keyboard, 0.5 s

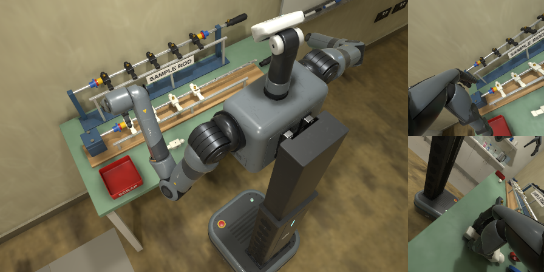R 441 1372 1160, 0 100 0, -83 0 -56, 20, tips 16 28 124, 25 67 125, 6 63 124, -14 43 56. L -353 1019 741, 0 100 0, 61 0 -79, 96, tips 17 13 122, 29 -106 123, 6 -107 125, -18 -107 121. Base. Camera 1390, -4 85 53, 100 4 0

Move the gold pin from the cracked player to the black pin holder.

R> r11 z5 thumb 0 -1 0 index 0 -1 0 middle 0 2 0 ring 0 -3 9
